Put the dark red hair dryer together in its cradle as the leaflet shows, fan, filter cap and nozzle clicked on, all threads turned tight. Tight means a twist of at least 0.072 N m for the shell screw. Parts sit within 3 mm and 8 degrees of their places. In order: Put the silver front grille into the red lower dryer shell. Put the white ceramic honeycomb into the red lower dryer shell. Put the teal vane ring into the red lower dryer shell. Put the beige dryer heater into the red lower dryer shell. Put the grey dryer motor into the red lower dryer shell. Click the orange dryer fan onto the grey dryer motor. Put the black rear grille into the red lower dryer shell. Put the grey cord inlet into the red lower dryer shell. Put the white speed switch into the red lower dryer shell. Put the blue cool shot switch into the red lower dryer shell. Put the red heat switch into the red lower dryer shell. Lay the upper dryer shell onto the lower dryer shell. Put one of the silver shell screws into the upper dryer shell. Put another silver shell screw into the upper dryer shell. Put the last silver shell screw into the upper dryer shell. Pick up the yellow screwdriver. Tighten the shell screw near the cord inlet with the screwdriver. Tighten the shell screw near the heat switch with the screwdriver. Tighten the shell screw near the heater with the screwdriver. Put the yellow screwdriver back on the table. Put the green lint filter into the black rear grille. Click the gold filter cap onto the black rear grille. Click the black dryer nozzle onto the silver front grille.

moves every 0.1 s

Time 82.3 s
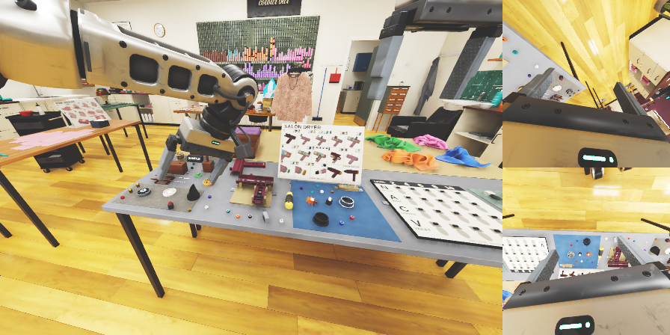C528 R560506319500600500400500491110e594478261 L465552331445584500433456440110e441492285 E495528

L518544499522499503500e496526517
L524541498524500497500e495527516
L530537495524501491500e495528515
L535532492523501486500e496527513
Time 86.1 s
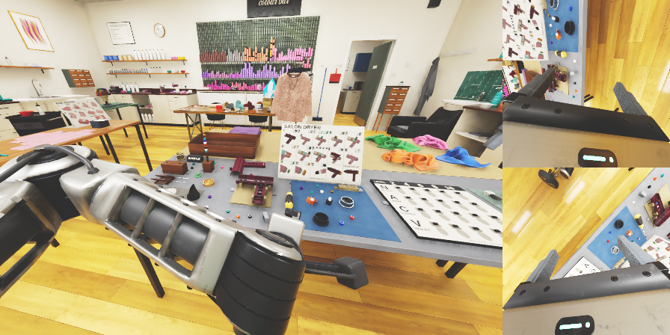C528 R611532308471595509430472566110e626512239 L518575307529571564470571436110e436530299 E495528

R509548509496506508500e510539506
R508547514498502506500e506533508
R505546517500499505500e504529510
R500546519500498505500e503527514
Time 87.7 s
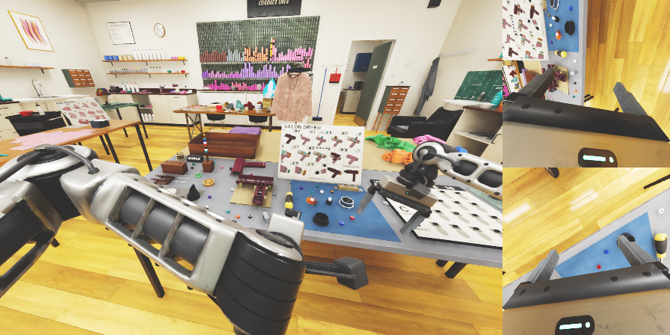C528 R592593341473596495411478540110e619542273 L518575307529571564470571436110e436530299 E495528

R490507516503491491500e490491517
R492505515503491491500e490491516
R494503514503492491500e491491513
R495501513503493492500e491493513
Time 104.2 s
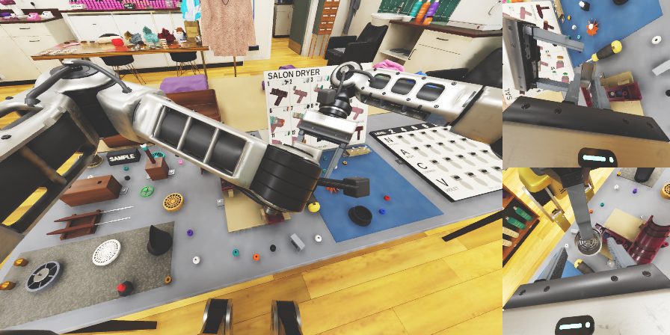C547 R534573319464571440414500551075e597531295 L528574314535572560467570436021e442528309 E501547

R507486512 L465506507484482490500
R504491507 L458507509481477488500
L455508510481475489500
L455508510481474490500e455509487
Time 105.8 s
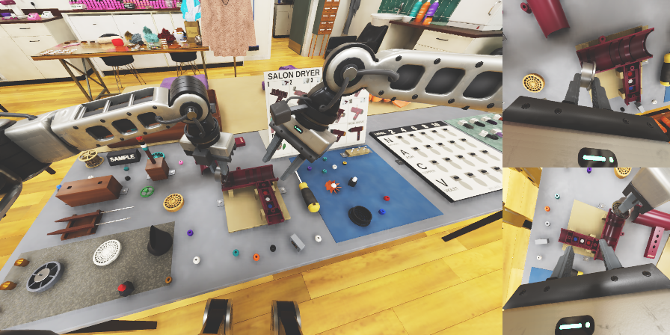C547 R511570315463593502436473572035e600519292 L478587329507599512598495480021e406542297 E501547

R460497488526517502487 L493507509490469503500
R461496488526517504500 L494505507491473503500
R461495489526517505500 L496503505494480502500
R465495491523514506500 L498502503497488501500
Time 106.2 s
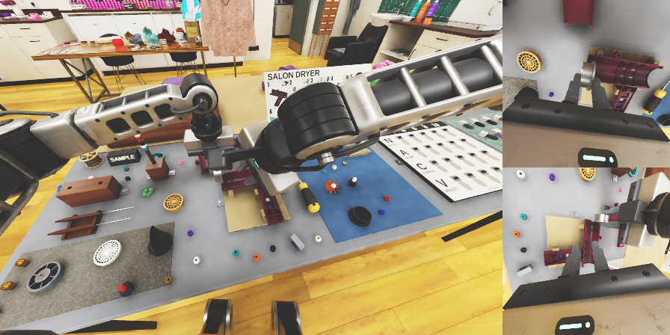C547 R494569310465582545455443569022e582510300 L475589332501600501598499520021e410543299 E501547

R474495494517510506500 L498501501499495501500
R486496497510506504500
R495498499504503502500
R499500500
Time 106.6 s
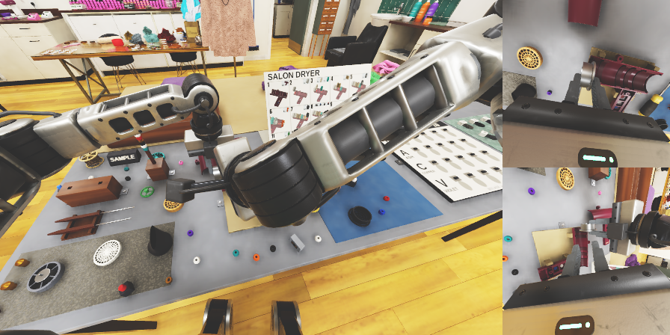C547 R486568308466571562466429562022e568509303 L475590332500600500597500524021e411543300 E501547

hold
hold
L500506499
L501512499500501500500
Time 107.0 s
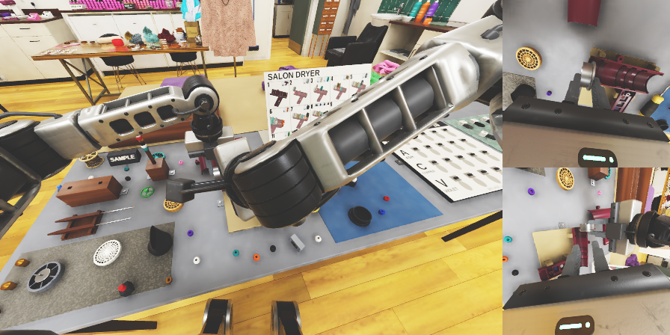C547 R486568308466571562466429562022e568510303 L475591332500600500597500524021e411543299 E501547

L501515499
L500514500
L500513500
L500510500
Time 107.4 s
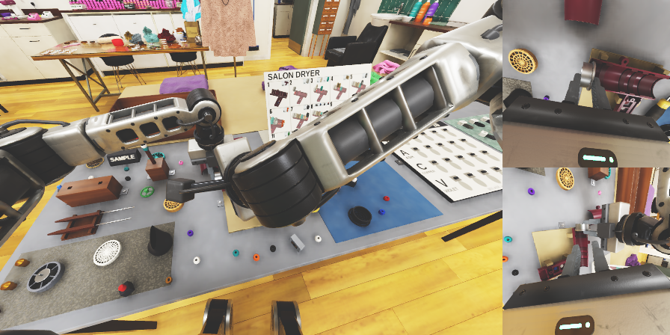C547 R486568308466571562466429562022e569510303 L475597332500600500597500523021e411546299 E501547

L500507500
L500505500
hold
hold
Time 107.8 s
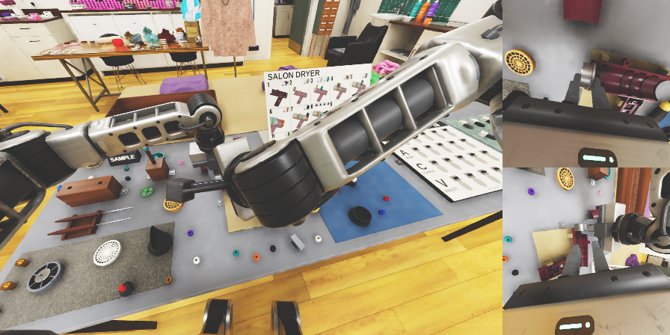C547 R486568308466571562466429562022e568510303 L475599332500600500597500523021e411547299 E501547

hold
L500499500500500500510
L500500500500500500504
L500500500
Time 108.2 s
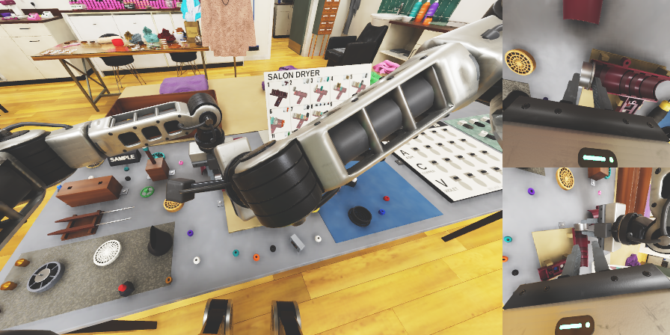C547 R486568308466571562466429562022e568510303 L475599332500600500597500523025e411547299 E501547

hold
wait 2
L500496500
L500489500
L498481498
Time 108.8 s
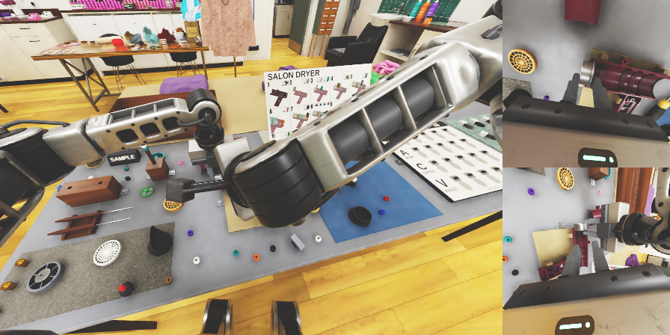C547 R486568308466571562466429562022e568510303 L475596332500600500597500523025e411546299 E501547

L494475495
L483477488
L470488478
L459499470
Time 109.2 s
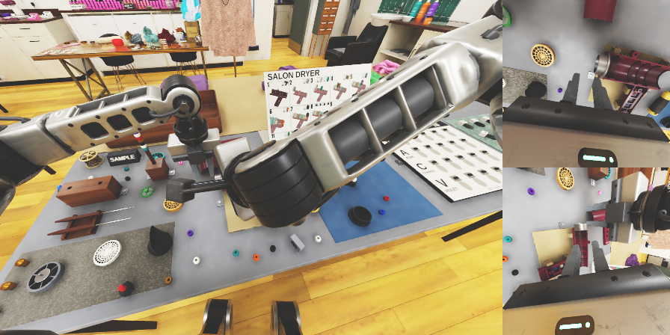C547 R486568308466571562466429562022e568510303 L466588325500600500597500523025e403543295 E501547

L454505466500500499500
L453506465500500500540
L453506465500500500540
L453505465500500500540
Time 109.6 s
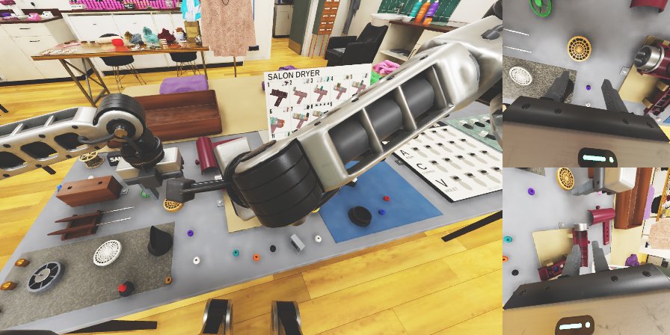C547 R486568308466571562466429562022e569510303 L446591310501600501597499523070e385541277 E501547

L452506465499500501514
L452506465
L453505466
L453505466
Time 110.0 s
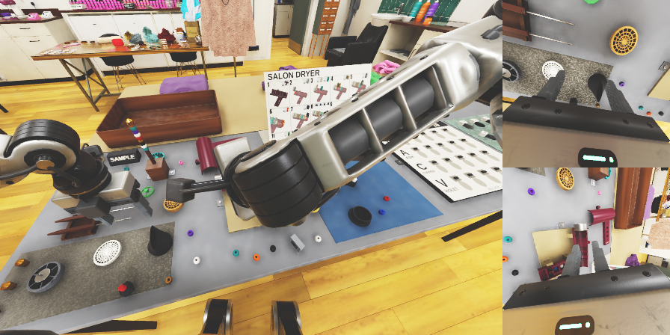C547 R486568308466571562466429562022e569510303 L426593295500600500597500523075e372534251 E501547

L454505466
L461505471
L472503479500499500500e502484459
L484502488
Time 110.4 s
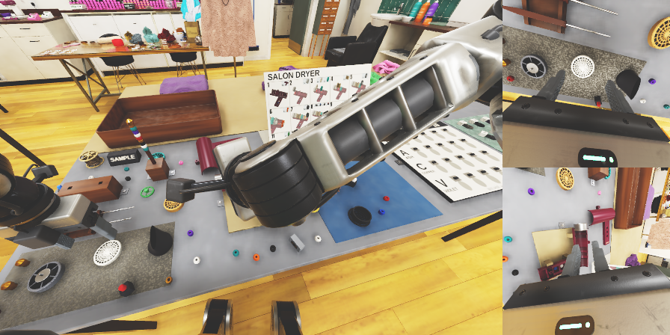C547 R486568308466571562466429562022e569510303 L411595284500600501597500524075e371524227 E501547

L493501496
hold
hold
hold
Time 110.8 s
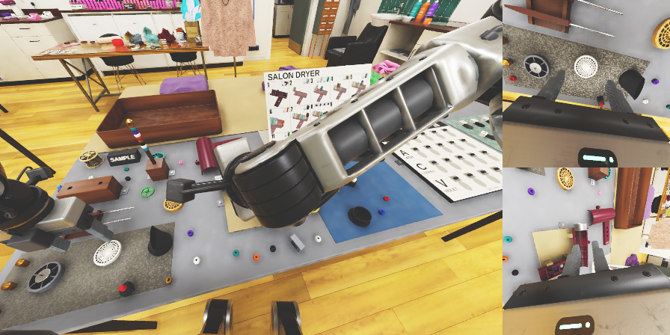C547 R486568308466571562466429562022e568510303 L410595283500600501597500524075e371523224 E501547

L500506500
L500514500
L500526500
L500533499
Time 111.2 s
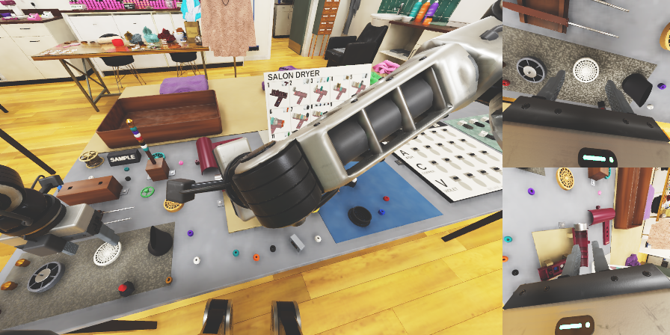C547 R486568308466571562466429562022e568510304 L410603283500600500597500524075e371524227 E501547

L500532499
L500526500
L499516500
L500508500
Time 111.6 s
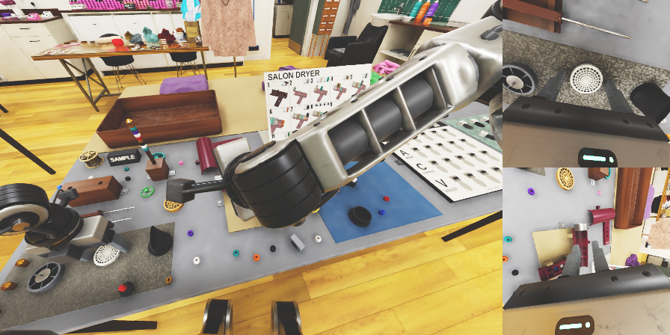C547 R486568308466571562466429562022e568510303 L410612283500600500597500524075e370526231 E501547

L500503500500500500500
hold
hold
L500500500500500500477
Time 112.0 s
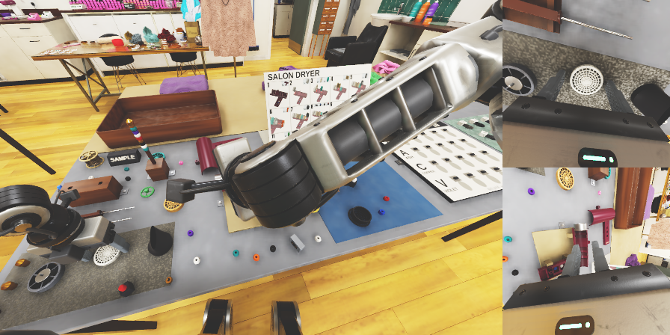C547 R486568308466571562466429562022e568510304 L410613283500600500597500524070e370526231 E501547

hold
hold
hold
L500500500500500500493
L500500500500500500504
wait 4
R490500500 L500489500
R481499500 L503478502499500500500
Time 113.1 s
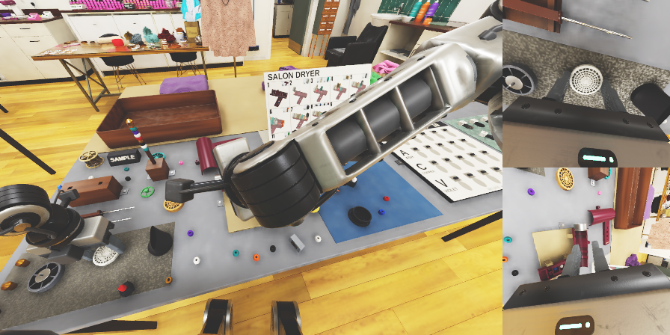C547 R485568308466571562466429562022e567510304 L410611283500600500597500524057e370526231 E501547

R476499500 L513470507496498498500
R478499501 L525468513492497496500
R486500501 L536468519488496494500
L543470523485495493500
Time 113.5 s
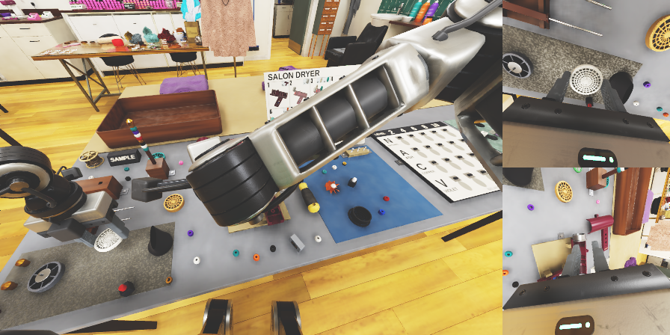C547 R477568308466571562466430562022e558510305 L420598288506599490596497528057e370530240 E501547

L546471524484494493500
L547472524485494493500
L547475525485495493500
L548479525484495493500e530510557
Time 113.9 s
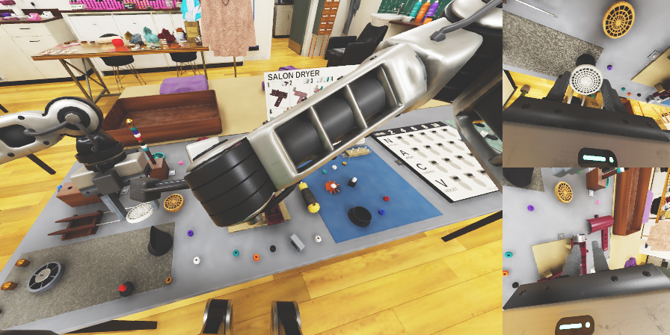C547 R476568308466571562466429562022e558510305 L439586299517593468593495537057e378538266 E501547

L550484526483494493500e535508554
L551487527482494494500e539508550
L550489527482495494500
L547490526484495495500
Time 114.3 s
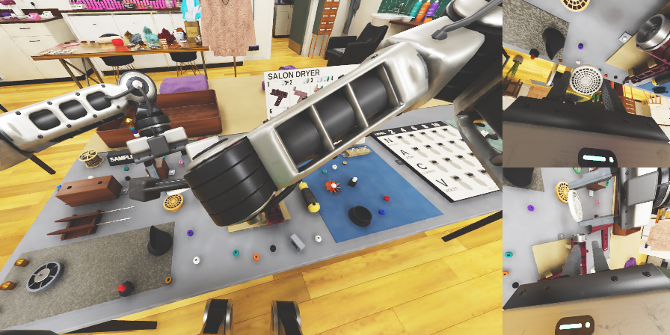C547 R476567308466571562466429562022e558510305 L461579310529580447589498545057e394541288 E501547

L537493519488496496500
L524496512492498497500
L511498506
L503500502
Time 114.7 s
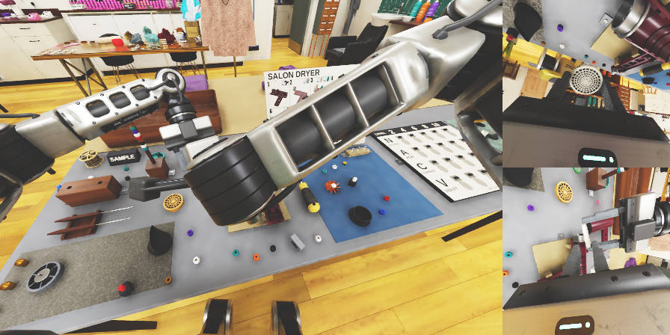C547 R476567308466571562466429562022e558510305 L472577316534571438588500548057e405543296 E501547

L500500500500499500500
hold
hold
R497506506
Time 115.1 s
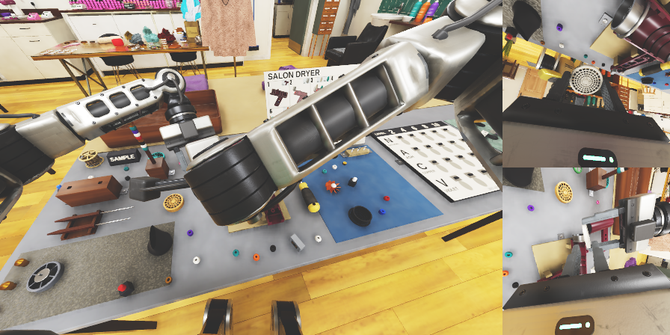C547 R476567308466571562466429562022e558510305 L472577316534571438587500549057e405543296 E501547

R494511511
R493514513
R494513511
R495509508
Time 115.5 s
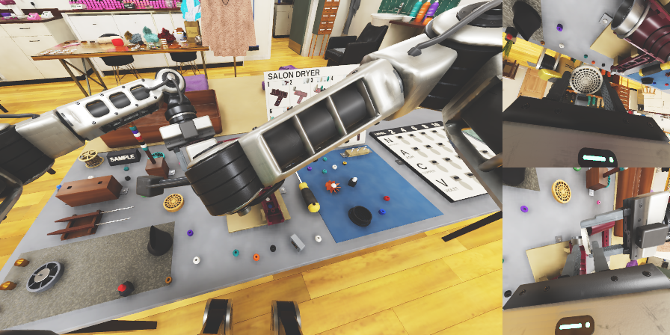C547 R474572313466571562466429562022e557514306 L472577316534571438587500549057e405543296 E501547

R497505505
R499503502
R500501501
hold
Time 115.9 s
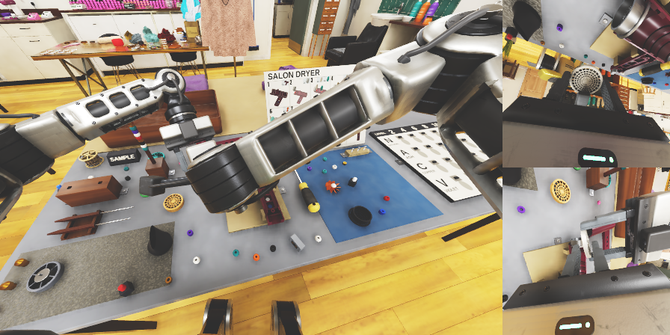C547 R473574314466571562466430562022e556515306 L472577316534571438587500549057e405543296 E501547

R500499500501500500478
hold
R500500500500500500500
hold
hold
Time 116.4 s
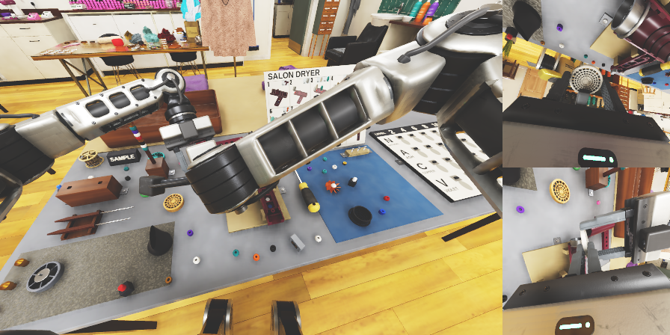C547 R473574314466571562466429562007e556515306 L472577316534571438587500549057e405543296 E501547

hold
L500500500500500500518
hold
hold
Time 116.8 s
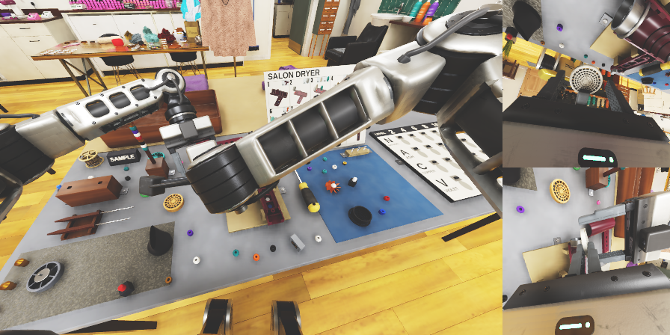C547 R473574314466571562466429562007e556515306 L472577316534571438587500549075e405543296 E501547

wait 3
L499497503
L496492508
R500500500498502501500 L490485515500499501500e502487503
R501500500495505503500 L482479522501498502500e501477504
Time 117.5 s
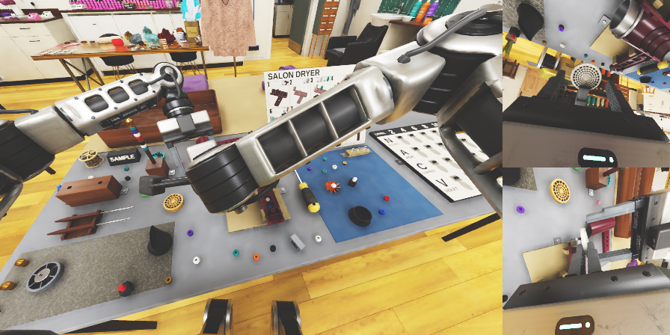C547 R473574314466571562467430563007e556515306 L470574319535571438587501549075e406541297 E501547

R504500501490511506500 L471481527503493506500e496469502
R506500501484517509500 L460488529504486510500e488474495
R507499501481522510500 L451494530505481512500e484482491
R507499502480524509500 L447498529505479513500
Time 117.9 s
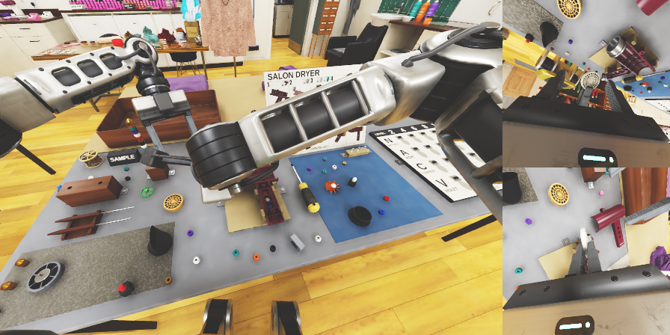C547 R475574315471579553491442581007e560519306 L454568331535578448576508564075e402530296 E501547

R507500502480525509500 L446499529506478513500
R508499501481526508500 L446499530506477512500
R508499501482527506500e500503500 L446498530506476511500
R508499501483528505500e498502500 L447498530506476509500
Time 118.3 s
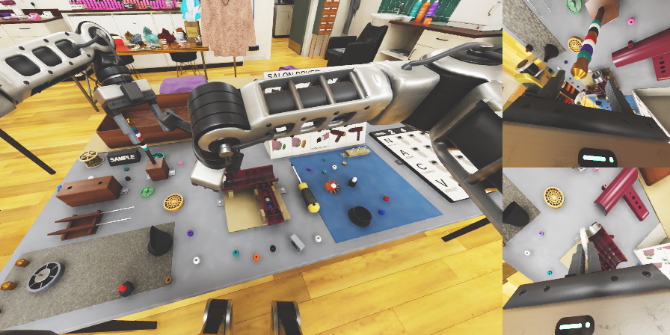C547 R479574315479590538530469590007e561522307 L431568344535588467548513587075e397526292 E501547

R507498501483529504500 L447498530506476508500
R508498501483529503500 L447498530506475507500
R508499502485529501500 L452503529506476505500
R507500503486529500500 L462510527505478504500
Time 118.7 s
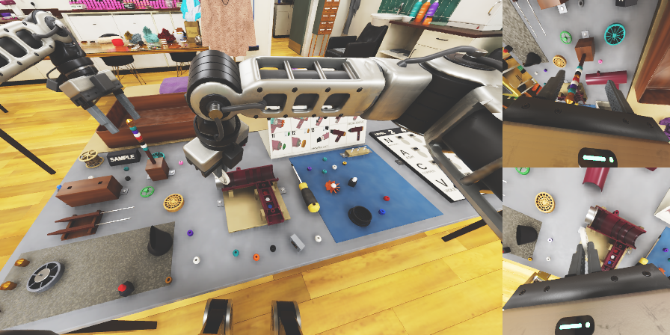C547 R482573316488597523567491573007e561524307 L408567356535593488513508599075e397524292 E501547

R505505507487528499500 L477521524505480503500
R503513516488527499500 L493533520504483502500
R501523525489524498500 L506543516504486501500
R498532534491521497500 L516549514503488500500
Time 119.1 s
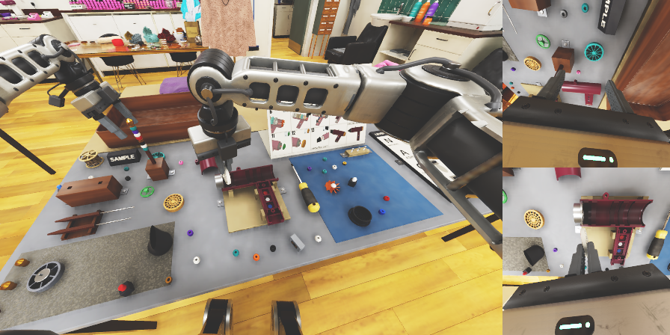C547 R483578322496600507591501542007e557528307 L403580365533594502487503599075e398529293 E501547

R497532533494517497500 L517545511503491500500
R497525526496512498500 L514533508502494500500
R498515516498507499500 L508518504501496500500
hold
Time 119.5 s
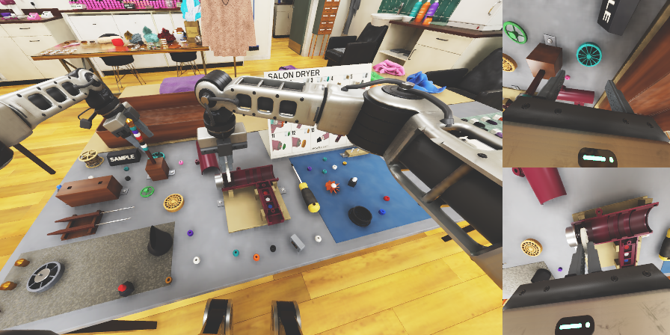C547 R482589333500600499597500524007e549533307 L409594368533594508477500597075e398536292 E501547

R500501501501500500500 L501501500
hold
hold
R500505500
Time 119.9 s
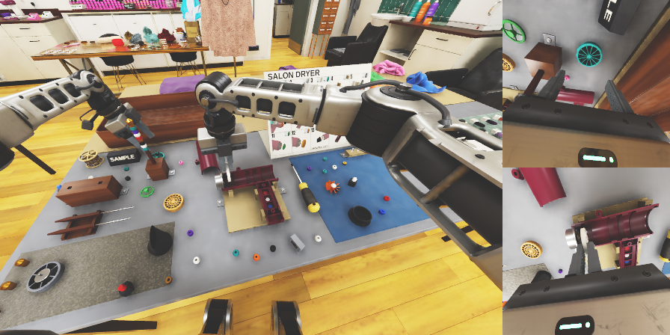C547 R482589334500600500597500524007e549533307 L409595368533594508476500597075e398536292 E501547

R499511500
R499516500
R500516500500501499500
R500514500
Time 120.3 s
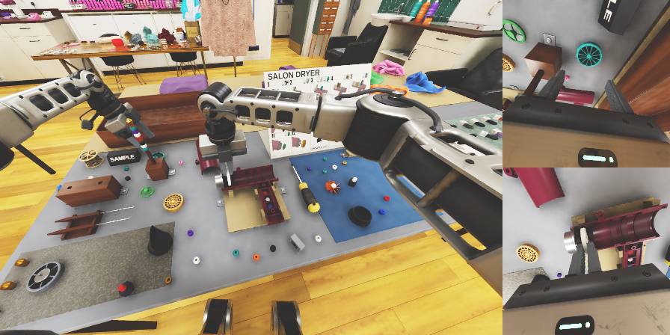C547 R482595334501600500597499523007e548536306 L409595368533594508476500597075e398536292 E501547

R500511500500500500500
R500508500
R500505500
hold
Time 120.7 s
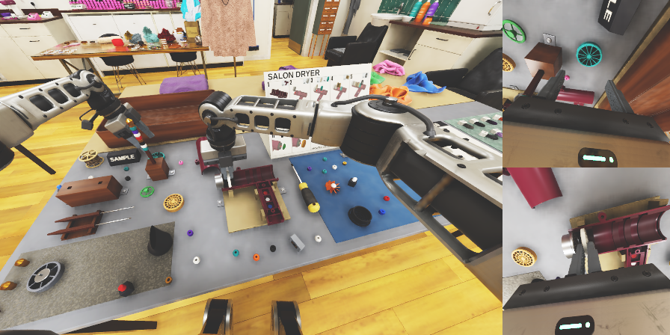C547 R482599333501600500597499523007e548538306 L409595368533594508476500597075e398536292 E501547

hold
hold
R500500500500500500510 L500507500
R500500500500500500506 L500514500
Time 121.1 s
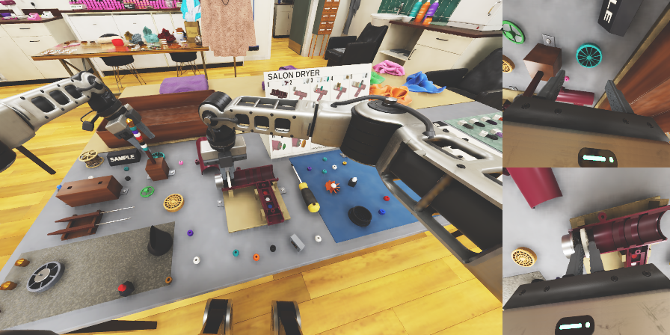C547 R482599333501600500597499523017e548538306 L409597368533594508477500597075e398537292 E501547

L500525500
R500499500 L500533500
R500495500 L500533500
R500489500 L500525501
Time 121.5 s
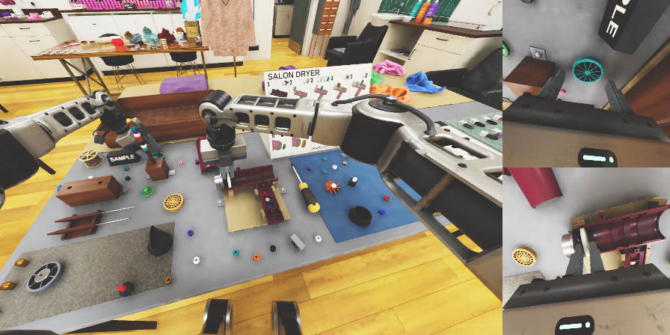C547 R482597333501600500597499523013e548538306 L409609368533594508477500597075e401542294 E501547

R501481500 L500515500
R500475500 L500508500
R500478500 L499504500
R500486500
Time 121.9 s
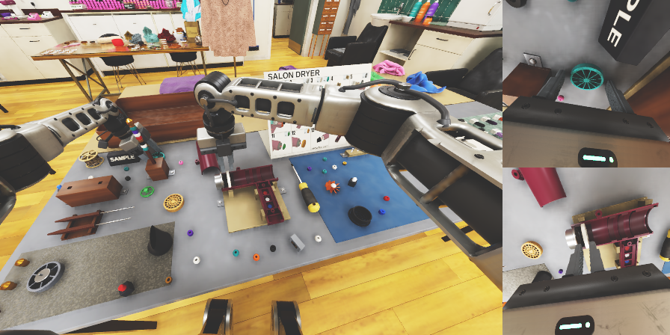C547 R482588333501600500597499523013e549533307 L409613368533594508476500597075e403545295 E501547

R500493500
hold
hold
L500499500500500500477
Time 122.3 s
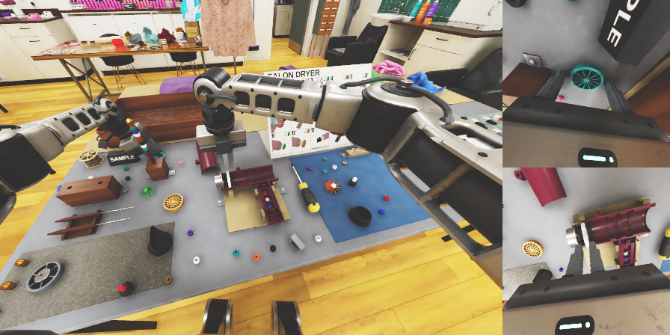C547 R482587333501600500597499523013e549532307 L409612368533594508476500597075e403545295 E501547

hold
L500500500
hold
hold
L500500500500500500493
L500500500500500500504
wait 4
R500498498499500504512 L500487500
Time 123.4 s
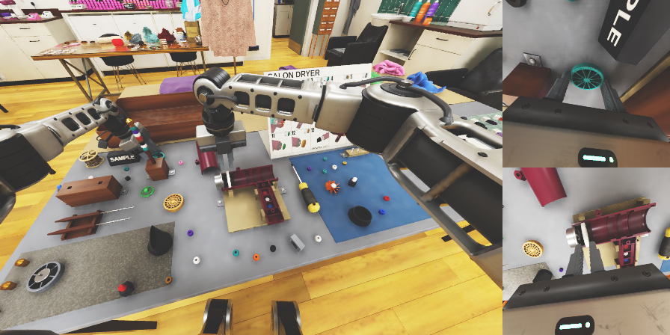C547 R482587333501600500597499523013e549532307 L409612368533594508476500597057e403545295 E501547

R500495495498500510500 L501472501
R501491491496500518500 L503456503501500499500
R501488488494500525500 L507445506501500497500
R501486486493499529500 L508438509500500497500
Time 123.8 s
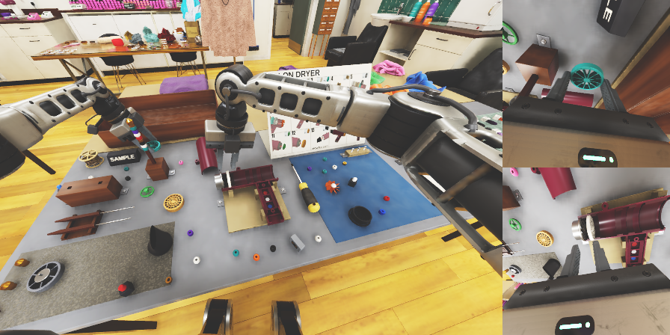C547 R482584330477597495594524523025e562536307 L410595370535593509476499597057e400537293 E501547

R501484485493499530500 L510436509500500497500
R501483486492500530500 L511439508501500496500
R501482486492500530500 L512444504501500496500
R501482486493499530500 L519458495501500495500
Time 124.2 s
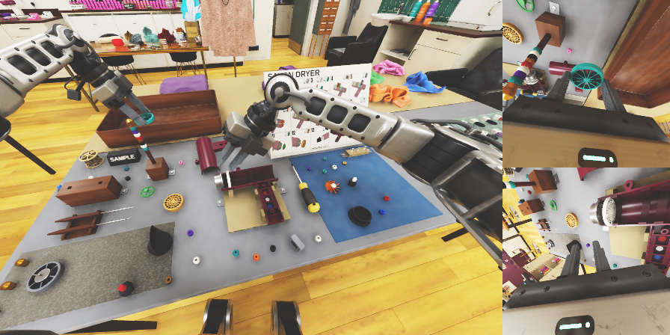C547 R482577324438577485574564518025e580549300 L415569373539591510476500597057e403526296 E501547

R502483487494499528500 L526474485501500494500
R502487491495500520500 L529491475502500493500
R501492494497500512500 L532503469502500492500
R500495497498500507500 L535509463502500491500
